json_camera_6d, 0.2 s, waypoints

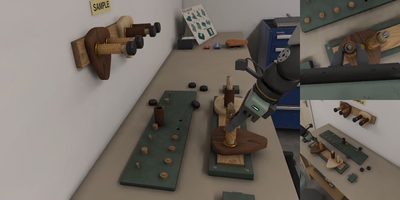R 223 65 682, -42 66 63, 49 -41 76, 26. Base. Camera 482, -9 -90 -42
{"arm": {"position": [0.223, 0.065, 0.682], "rotation": [-0.762, -0.630, 0.151, 0.494, -0.414, 0.764], "gripper": 0.026}, "base": [0.000, 0.000, 0.000]}

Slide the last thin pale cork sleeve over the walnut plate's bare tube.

{"arm": {"position": [0.225, 0.076, 0.687], "rotation": [-0.761, -0.631, 0.151, 0.494, -0.413, 0.765], "gripper": 0.021}, "base": [0.000, 0.000, 0.000]}
